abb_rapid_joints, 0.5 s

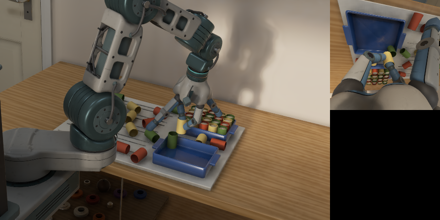R joints 64 -32 11 116 -15 51 -72, 454 -273 119, 10 13 -99, 60 78 17, 0, tips 0 -9 157, 119 0 143, 0 9 157, -119 0 143. Torso joints 536. Base. Camera -736 -620 764, 85 29 -44, 37 -93 9
MoveAbsJ [63.9,-32.3,11.0,115.9,-15.4,51.0,-71.7], vmax, fine, tool0;
g_MoveTo 0.0;
Set_thumb [0.0,-8.7,157.3];
Set_index [119.0,0.0,142.7];
Set_middle [0.0,9.4,157.0];
Set_ring [-119.0,0.0,142.7];
Set_torso [535.8];
Set_base [0.0,0.0,0.0];

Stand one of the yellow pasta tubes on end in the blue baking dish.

MoveAbsJ [64.3,-31.3,12.6,114.7,-16.1,50.5,-72.1], vmax, fine, tool0;
Set_thumb [0.0,-6.6,156.4];
Set_index [119.5,0.0,142.7];
Set_middle [0.0,6.1,155.5];
Set_ring [-119.5,0.0,142.7];
